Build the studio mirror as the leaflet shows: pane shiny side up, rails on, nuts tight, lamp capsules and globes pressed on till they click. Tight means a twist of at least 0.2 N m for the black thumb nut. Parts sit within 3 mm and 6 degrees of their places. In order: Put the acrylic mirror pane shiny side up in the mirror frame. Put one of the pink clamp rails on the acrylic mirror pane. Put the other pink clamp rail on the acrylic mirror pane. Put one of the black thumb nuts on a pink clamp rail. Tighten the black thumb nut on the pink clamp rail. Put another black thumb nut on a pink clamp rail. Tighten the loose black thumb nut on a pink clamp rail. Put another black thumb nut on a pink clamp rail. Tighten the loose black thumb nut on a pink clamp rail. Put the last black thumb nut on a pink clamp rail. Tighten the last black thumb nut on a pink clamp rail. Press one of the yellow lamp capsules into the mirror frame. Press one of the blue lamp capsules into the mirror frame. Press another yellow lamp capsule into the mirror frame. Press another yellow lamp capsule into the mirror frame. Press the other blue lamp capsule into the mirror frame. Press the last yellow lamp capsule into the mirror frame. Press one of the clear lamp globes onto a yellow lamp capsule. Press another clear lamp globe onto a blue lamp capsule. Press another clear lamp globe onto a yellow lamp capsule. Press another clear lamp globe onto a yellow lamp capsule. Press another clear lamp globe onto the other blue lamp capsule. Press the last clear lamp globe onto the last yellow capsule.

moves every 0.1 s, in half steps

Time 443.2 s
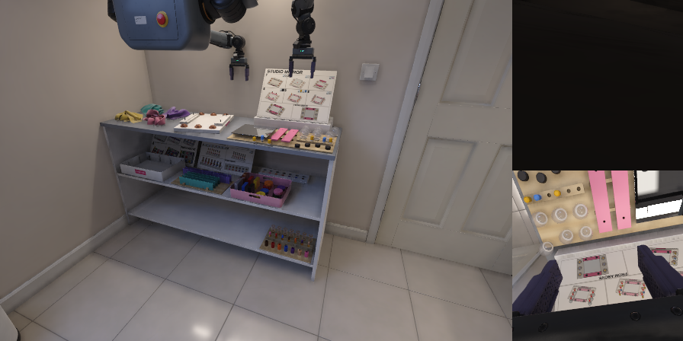C526 R553525572500600500407500536094e549421506 L471539669500600500593500464094e409472618

hold
B500495502
B499482508
B498466515
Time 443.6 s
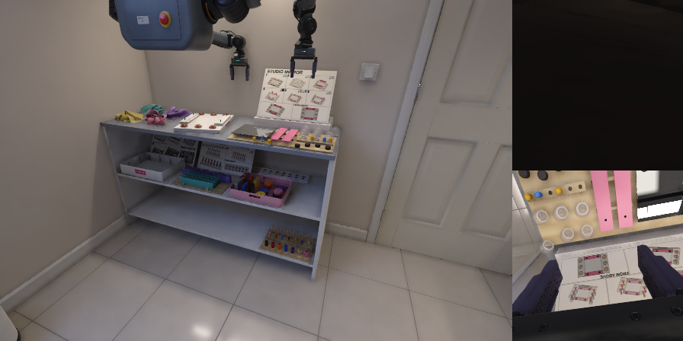C526 R556526572500600500406500534094e552421506 L472539668500600500594500466094e411472617

B498454520
B499451522
B499455520
B499467515
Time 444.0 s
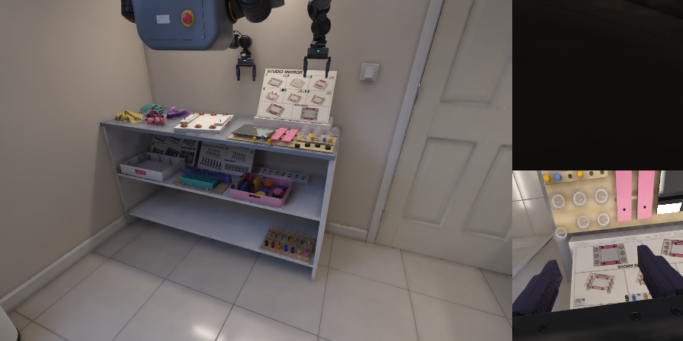C526 R572525573500600500404500528094e572421507 L483539664500600500596500472094e423472609

B499483507
hold
B500501500
B500500501
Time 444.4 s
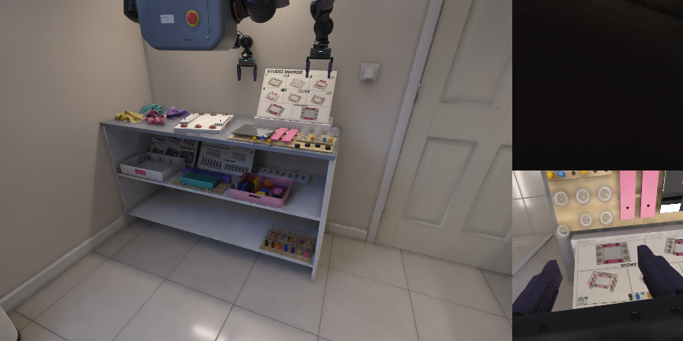C526 R574526573500600500404500527094e576421507 L483539663500600500596500472094e426472607

B500497501
B500495502
B500494503
B499494503
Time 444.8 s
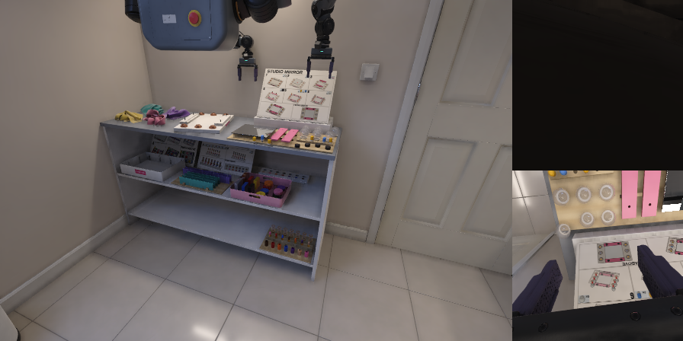C526 R575525574500600500404500527094e578421507 L484539663500600500596500473094e427472607

B499493503
B500492503
B500492503
B499491504
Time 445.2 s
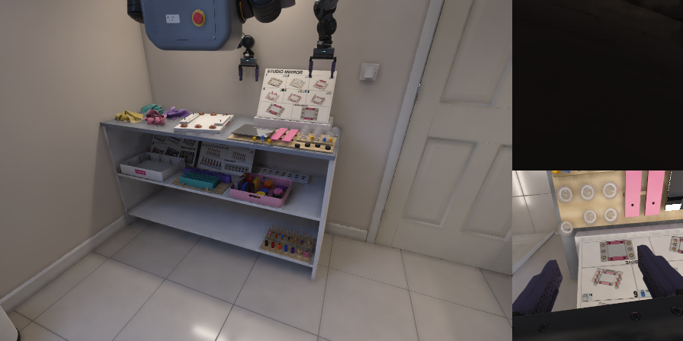C526 R578525574500600500403500526094e581421508 L486539663500600500597500474094e430472605

B499490504
B500490504
B500490505
B499490505
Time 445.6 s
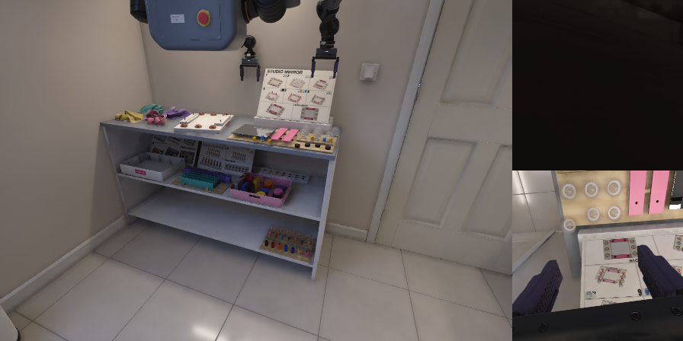C526 R581525574500600500403500524094e585421508 L488539662500600500597500475094e432472604

B499490505
B500489505
B500489505
B499490504
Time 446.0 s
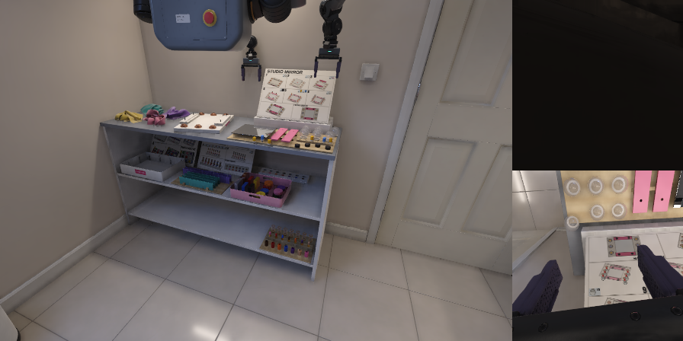C526 R585525575500600500403500523094e589421509 L491539661500600500597500477094e435472602

B499490504
B500490504
B500491504
B499492504
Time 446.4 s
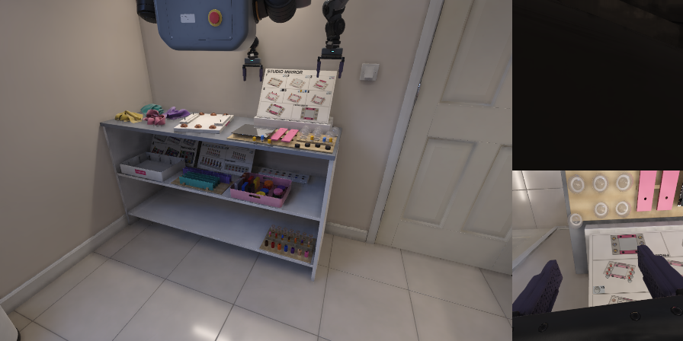C526 R588525575500600500402500522094e593421509 L493539660500600500598500478094e438472601

B499492504
B500493503
B500494503
B500494502
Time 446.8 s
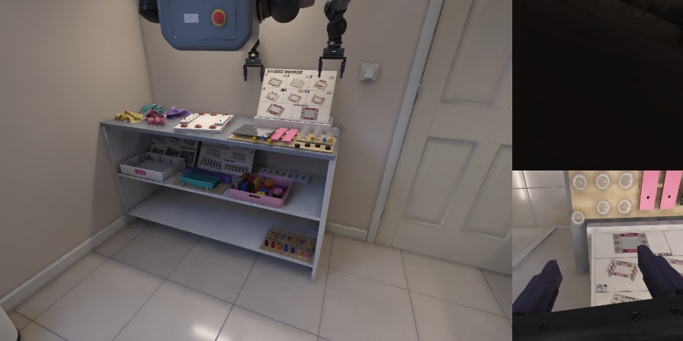C526 R590525576500600500402500521094e596421510 L494539660500600500598500479094e440472600

B500495502
B500496502
B500497501
hold
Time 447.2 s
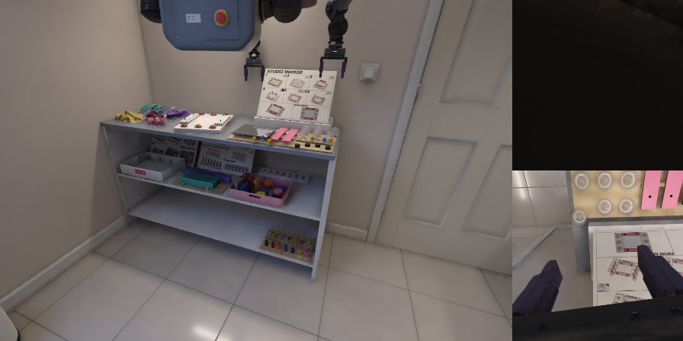C526 R591525576500600500402500521094e598421510 L495539659500600500598500479094e442472599

B500499500
hold
B499499501
B499498501
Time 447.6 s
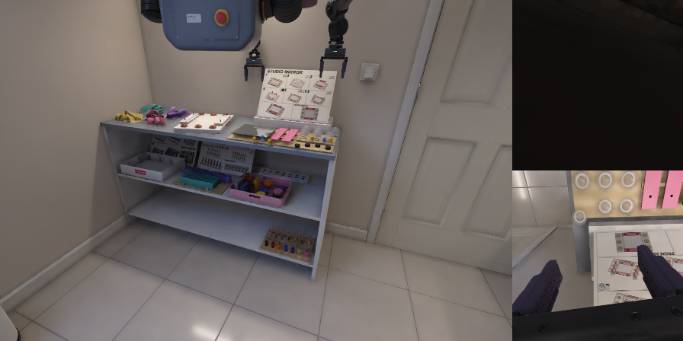C526 R591526576500600500402500520094e598421510 L495539659500600500598500480094e442472599

B500497502
B500496502
B500496502
B500495502
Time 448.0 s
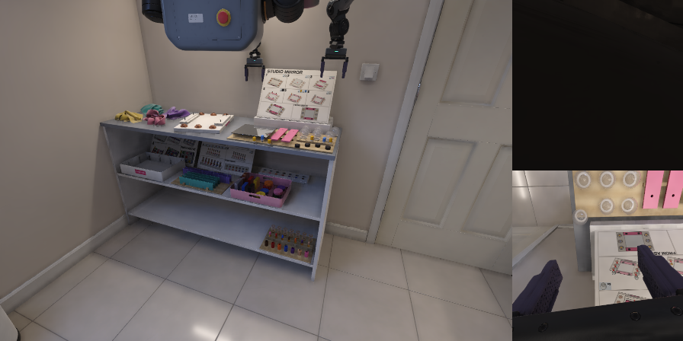C526 R593526576500600500402500520094e600421511 L496539659500600500598500480094e443472598

B500495502
B500495502
B500496502
B500496502
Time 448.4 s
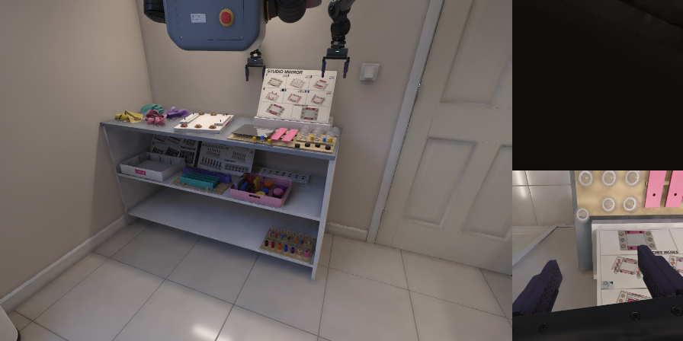C526 R594525577500600500402500519094e602421511 L497539659500600500598500481094e444472598

B499496502
B499497501
B500498501
hold
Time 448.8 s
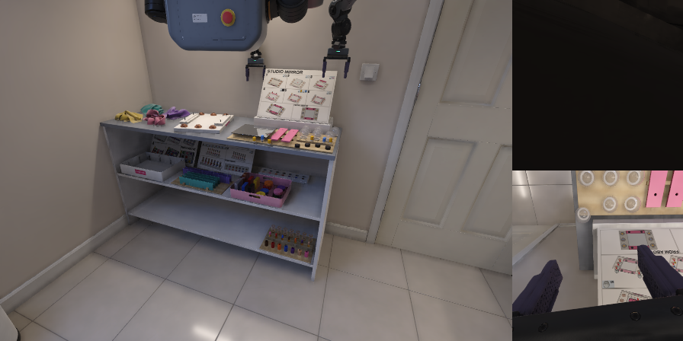C526 R595526577500600500402500519094e603421511 L497539658500600500598500481094e445472597

B500499500
hold
hold
hold
hold
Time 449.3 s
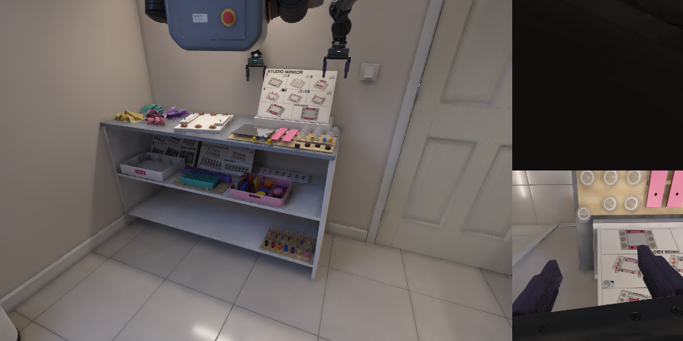C526 R595525577500600500402500519094e603421511 L497539658500600500598500481094e445472597

hold
L502500501502506501500
L503500502505514503500
L506500502509522504500
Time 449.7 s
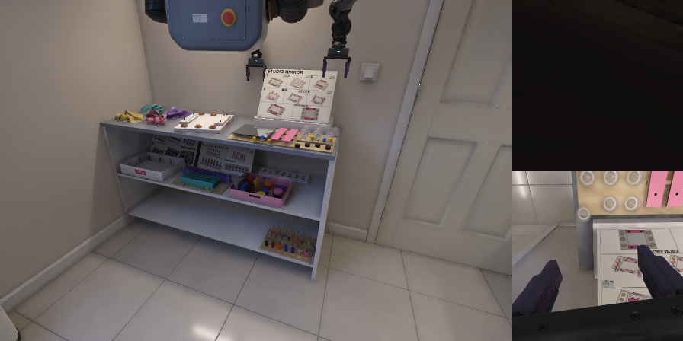C526 R595525577500600500402500519094e603421511 L498539659499600502597501476094e446472597

L510500500511530505500
L514500500513540509500
L521500498515548513500
L525498496518554515500
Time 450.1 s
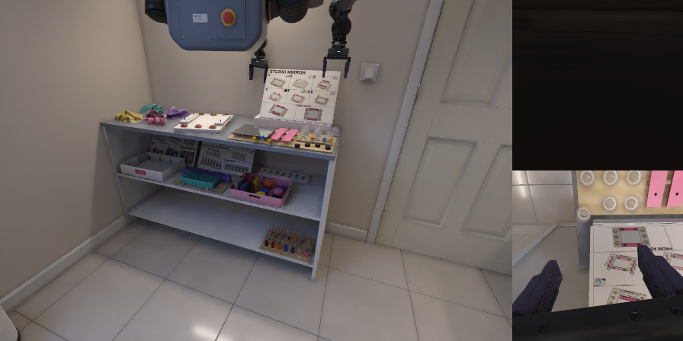C526 R595525577500600500402500519094e603421511 L501539659494599513586511450094e448475595

L521480519525546510500
L511454554530528499500
L505436569535518493500e465504519
L514416578541522490500e453500525
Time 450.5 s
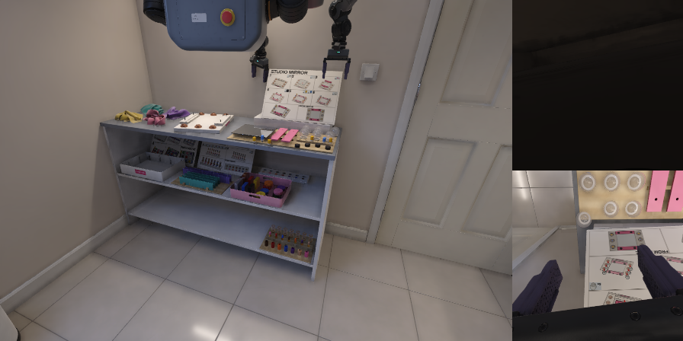C526 R595527574500600499402500519094e603421511 L502537662498595532571524434086e445480595

L525392586547532492500e446494528
R506490523 L506484523502498501500 B500500500
L504486522
L497488525510510502495
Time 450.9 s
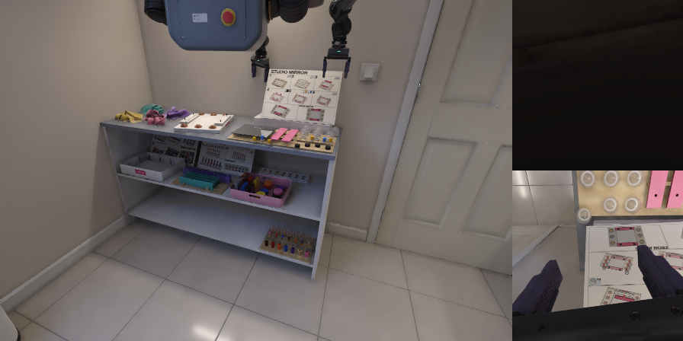C526 R595526576500600500402500519094e603421511 L503536662498596528574521436091e446479595

hold
hold
R498496506503494500500 L497490522514504498492
R497496505507486497500 L488494521522502493500
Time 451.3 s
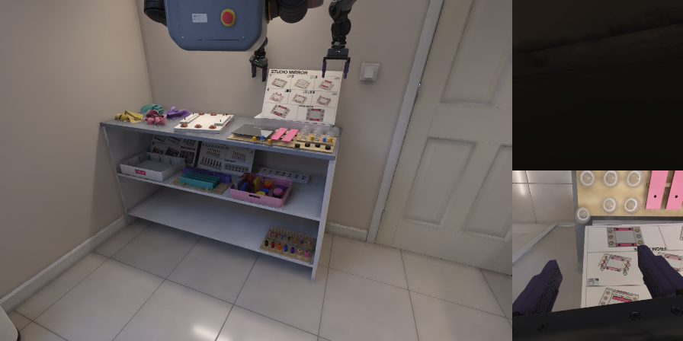C526 R595526576500600501401500516094e603421510 L502537663498594533574524437075e444482595

R492498501511478495500 L479502512530500489500
R484498501514470498500 L461508510534496487500e413608485
R480500501516466499500 L451518500534494487500
R481502496516468499500 L452522488533492484500
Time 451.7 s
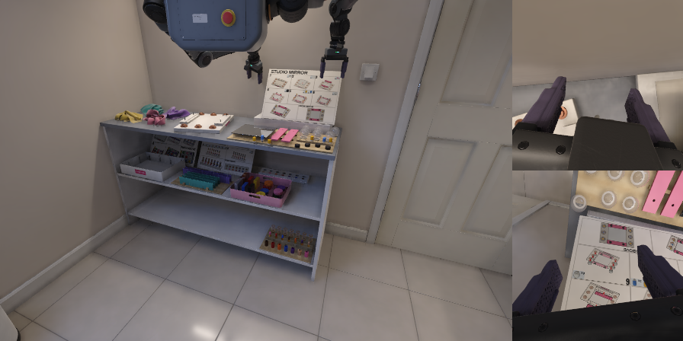C526 R591525576501599512400502493094e605424503 L494539663505583555578531446076e427502593

R478502499516468499500 L452522485534494483500
R476502500516468499500 L451526480531498483500
R476502500514468500500 L453532469529504484500
R476502500513470502500 L454534461527510482500
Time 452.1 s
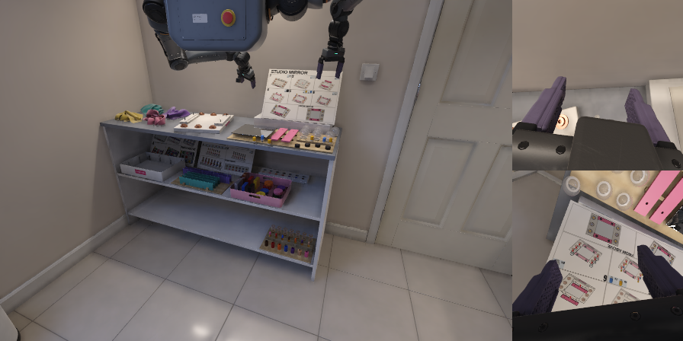C526 R587526576497597522404504472094e607429494 L485544659513569571582533454076e397506592

R473502500513470502500 L457540450519520484500
R467504501515468503500 L461542441508530489500
R467504501515468503500 L473536442502534494500
R466504500514468505500 L482530446498536499500e441468490
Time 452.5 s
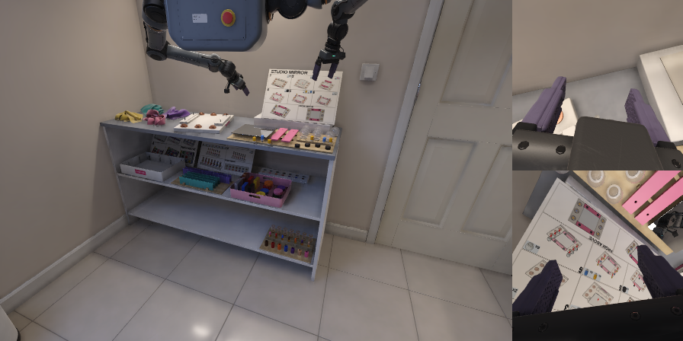C526 R579527576487594532415506448094e608433488 L477554645535561571573530438076e374495592

R463506501513466506500 L490526451493536503500e457474492
R460508501514466508500 L493524454490536508500
R456508501513468509500 L497522456489534509500
R454510499511468508500 L498522454488534511500
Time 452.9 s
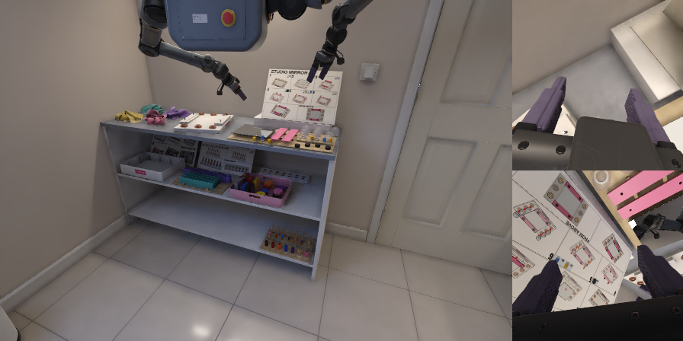C526 R570528576473589536430508429094e608434486 L476559634548568555552528419076e366491590

R450512502511466508500 L498520457489532512500
R447514502510466510500 L497518459490532515500
R443516501508466510500 L498518457488532516500
R439518503508466510500 L499518460488530516500e513480516
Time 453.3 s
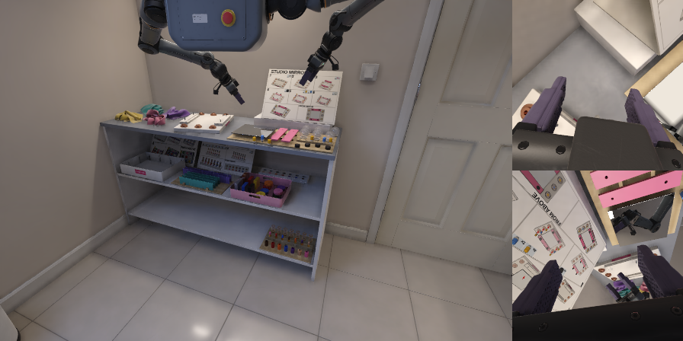C526 R558532576458585533451509413094e610441487 L475563625551578536528525407076e366488591

R433524504506466509500 L499518460488530516500
R429526504506466509500 L499514460489530519500
R424528503504466508500e494664525 L497514459491530520500
R418532506504466505500e481658545 L497514459491528520500
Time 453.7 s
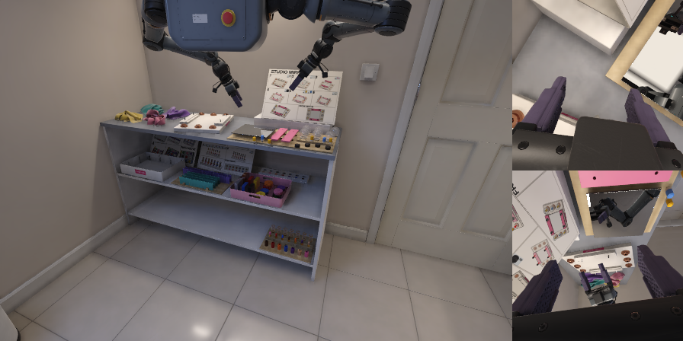C526 R542538577445580524474511404094e611470492 L475567615546587519503520402076e370484595

R411536508503464502500 L494514459489528522500
R408542509503462500500e464610580 L494512459491528523500
R408544509504464498500e465570588 L492512460493526524500
R411548508503466495500e469540593 L490512459494526525500
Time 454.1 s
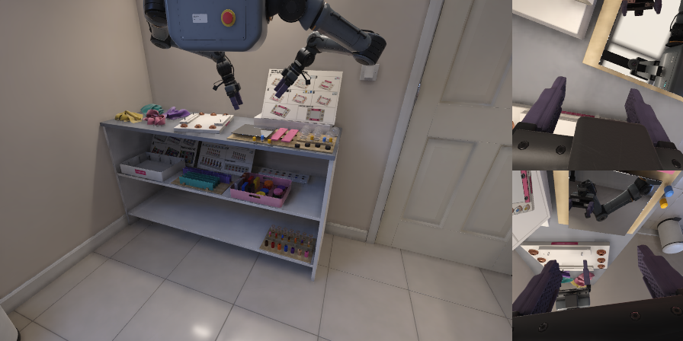C526 R521547578440580510502513401094e604494509 L473570606532594505480512403076e379481599

R418548509502466490500e469524596 L486510454494526525500
R427546507505466486500e465518595 L480508452496524527500
R438542505506468485500e465510585 L473508454498518520500
R450540502507470483500e468500577 L472506463500510514500e516486509
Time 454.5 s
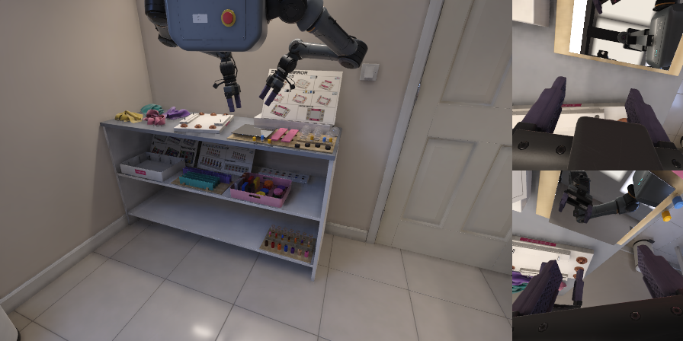C526 R507556580447585499525515404094e596498529 L469571598518598499464506407076e387480603

R461534500510470482500e471492570 L479502478e509484504
R474528499510470482500e473490559 L493500493500502503500
R484524498512472484500e473486552
R491522496513470482500e481480545
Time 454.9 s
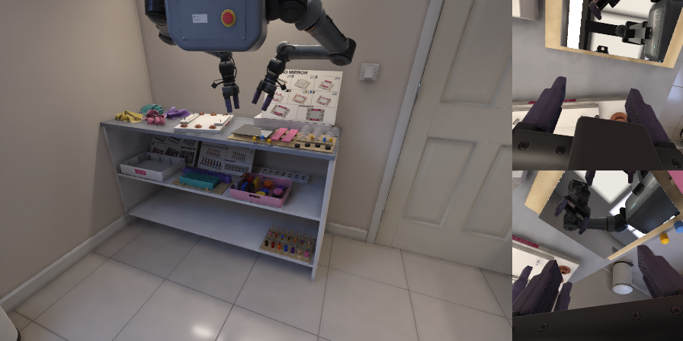C526 R501564579460592496551518416094e590496542 L467572595514599499462505408076e389477603

R497518493513470485500e485476538
R503514492513470485500e493474531
R510512490515470486500e494472525
R512508489515470489500e498476516 L500498500
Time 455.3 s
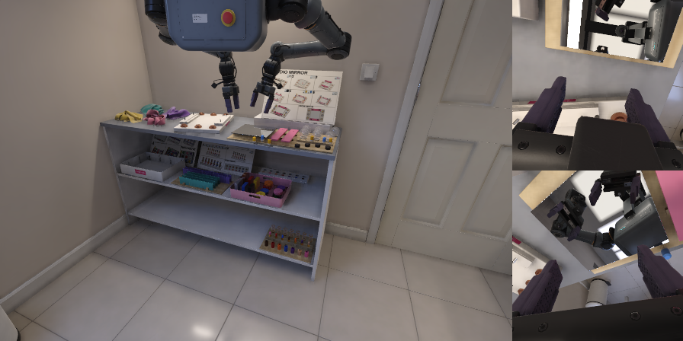C526 R502567577472596498571520432094e587491550 L467571595514599499462504408076e389477603

R518506488515470489500
R521504488515470489500
R525502486516470492500 L500500500
R526498487516470492500
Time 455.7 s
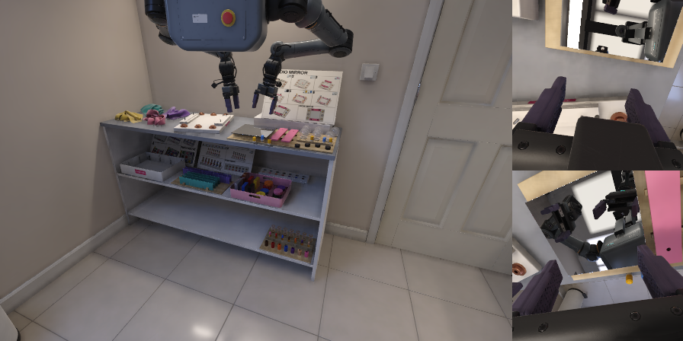C526 R506568575478597503584521451094e589488549 L467571595514599499462504408076e388477603

R524498487512474494500
R517500493508482496500
R511500495506490499500
hold
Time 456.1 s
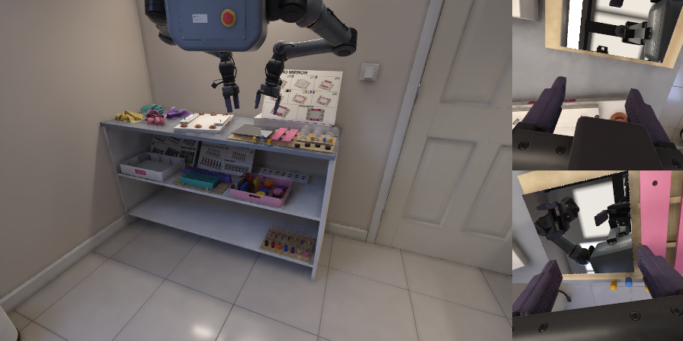C526 R510567573480598507591521465094e592487546 L467572595514599499462504408076e389477603

hold
hold
hold
R500522500 L508514481496498499500
R499546502 L516532467491496499500
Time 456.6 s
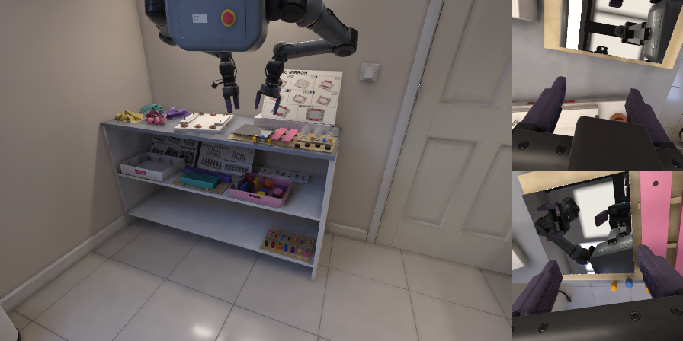C526 R510569573480598507591521465094e592488546 L467573593514599498462503407076e389478603

R498568499 L515558469493496500500
R497582500 L509576480496498499500
R500584500 L502584490
R500574500 L500580497
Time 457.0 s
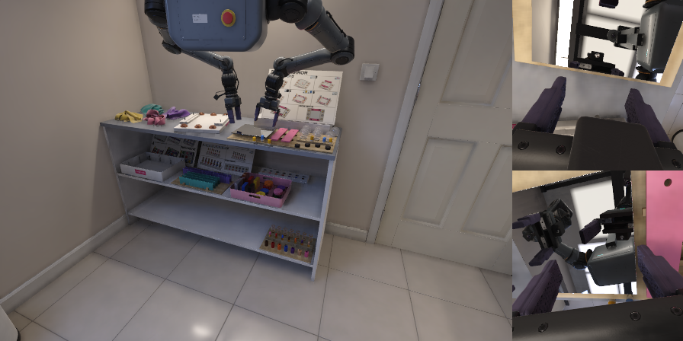C526 R510586573480598507591521465094e590496543 L470588588515599494464500407076e393489601

R500552500 L500558500e513526492
R500532500 L500536500
R502516501 L500516503
L500506500
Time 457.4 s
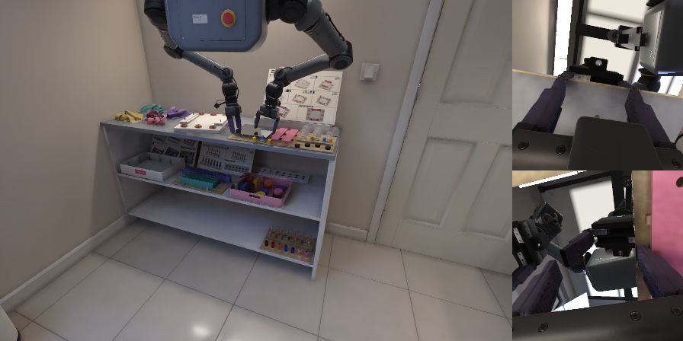C526 R510594573480598507591521465094e588500542 L470597588515599494464500407076e394493599

hold
hold
R497500500 L504498498
R493500503 L506498499
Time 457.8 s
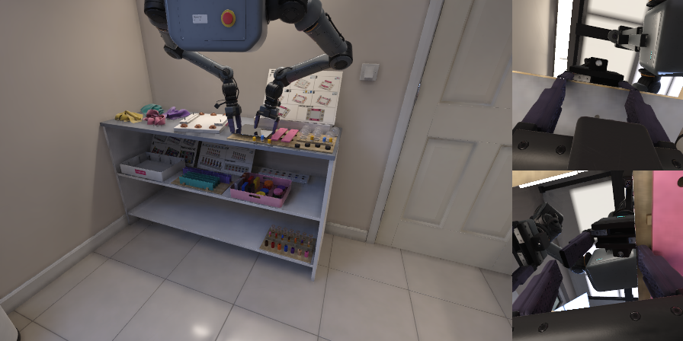C526 R509594573480598507591521465094e588500542 L470597588515599494464500407076e395493599

R493500503 L507500497
R493500503
R493500503500500500500 L507500497
hold
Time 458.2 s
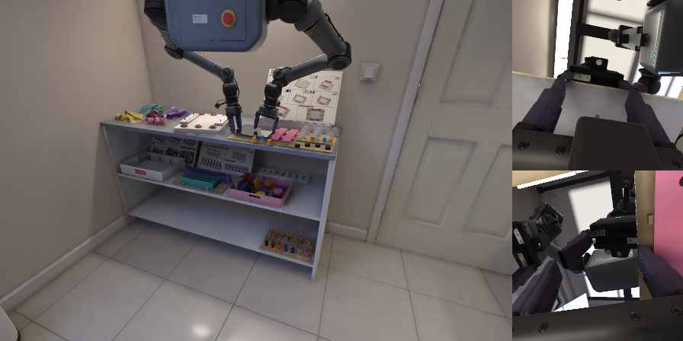C526 R509594573482598507592520465094e587500543 L470597588514599494464500407076e395493599

hold
R493478503e503486507 L505480496
R493456503 L507458497
R494440505 L507442500
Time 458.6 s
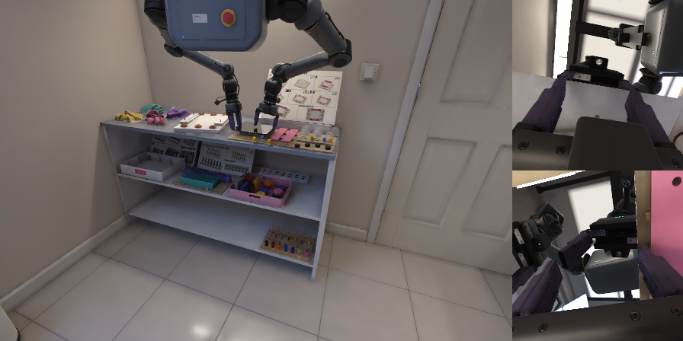C526 R509589573482598507592519465094e588498544 L470592588514599495464500407076e395491600

R493436503 L506436499498500499500
R493448503 L506446499
R493464503 L506466499
R494482501 L505484496
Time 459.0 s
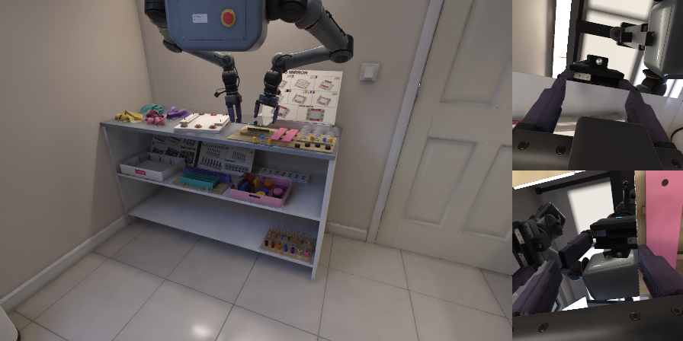C526 R509580573482598507592519465094e589494545 L470583588514599494464500407077e393486602

L507492497
hold
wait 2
B500500501
B501501504
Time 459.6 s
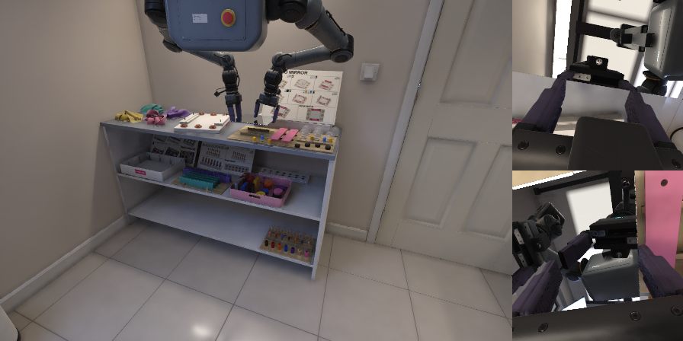C526 R509579573482598507592519465094e589493546 L470582588514599494464499407077e393485602

B501502507
B501503509
B501503511
B501503513
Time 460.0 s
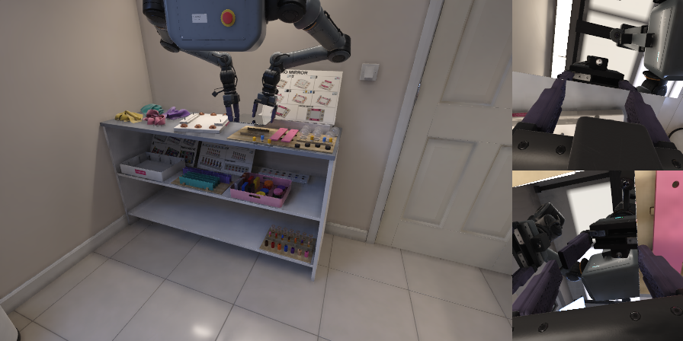C526 R506579575482598506593519468094e587493549 L467582589514599495467499406077e390485601

B501504514
B502504515
B502504516
R493496503 B502504517
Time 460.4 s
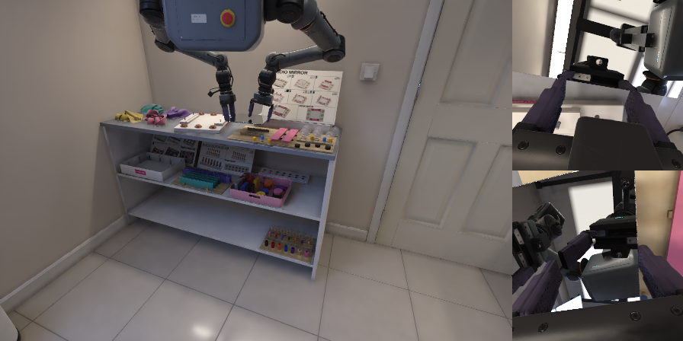C526 R501579578481598505594519472094e583493556 L461582590514599495471499404077e383485598

B501504517
B501504516
B502504514
B502504513
